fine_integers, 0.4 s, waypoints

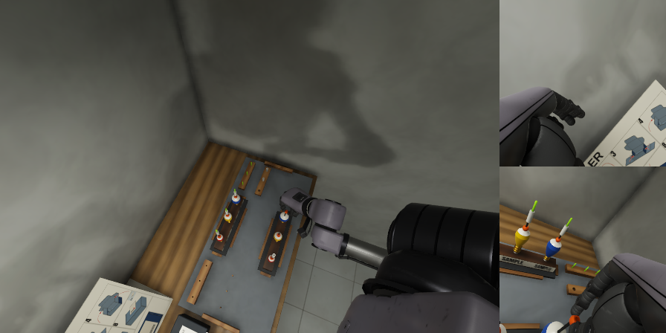R 251 -355 191, 4 0 -100, 96 -26 4, 1, tips 14 33 125, 21 54 126, 5 44 67, -12 41 59, -27 39 54. L 450 340 395, 0 0 -100, -100 0 0, 96, tips 15 12 123, 26 -105 124, 5 -106 125, -16 -106 122, -40 -102 103. Base. Head -54 60. Camera 199 -54 987, 29 -40 -87, -81 -58 0
25068,-35469,19052,24718,18932,547,120,1384,3267,12468,2097,5373,12629,500,4400,6679,-1157,4130,5871,-2740,3879,5376,44970,33993,39536,-22214,22213,-1,9600,1502,1200,12308,2592,-10545,12443,500,-10622,12530,-1612,-10634,12168,-3973,-10204,10318,0,0,0,-9479,10520

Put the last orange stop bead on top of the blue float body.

25064,-35590,16564,24723,18933,558,0,1530,4122,12218,1997,4579,12359,500,4398,6717,-1147,4138,5871,-2717,3836,5404,44951,34000,39559,-22211,22211,3,9600,1500,1194,12310,2592,-10540,12445,500,-10616,12531,-1612,-10633,12168,-3972,-10201,10319,-4,18,2,-9474,10519
